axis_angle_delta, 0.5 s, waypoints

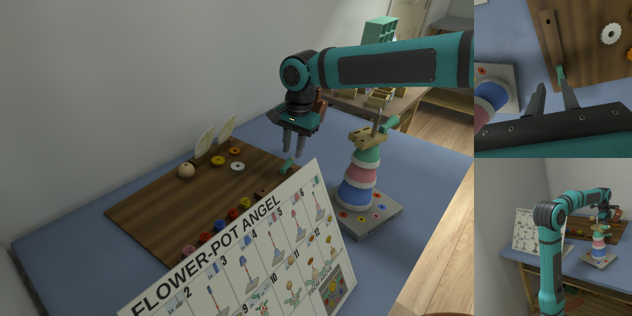R 709 16 116, 0 -1 -100, 99 11 -1, 29. Base. Camera 309 607 586, 59 -56 -58, -68 -73 1

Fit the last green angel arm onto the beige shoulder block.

position: 1.6 1.2 -2.7; rotation: 0.31 -0.37 0.87 0.8
